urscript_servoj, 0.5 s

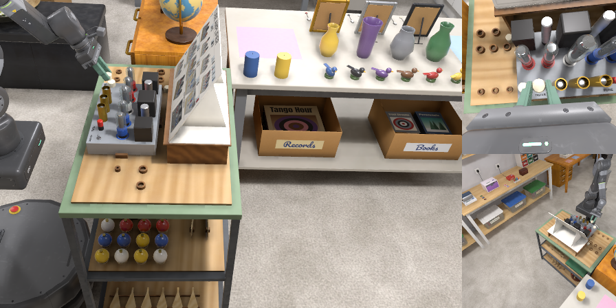R joints -56 21 123 -55 30 102, 384 245 148, 50 0 -87, 1 -100 1, 27. Torso joints 429. Base. Camera 713 -1134 1068, 7 73 -68, 100 -3 7
servoj([-0.9706, 0.3596, 2.1445, -0.9636, 0.5269, 1.7809])
rq_move(193)
set_torso([0.429])
set_base([0.000, 0.000, 0.0000])

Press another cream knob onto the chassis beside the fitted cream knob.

servoj([-0.9177, 0.4577, 2.2041, -1.2576, 0.4260, 2.0608])
rq_move(222)
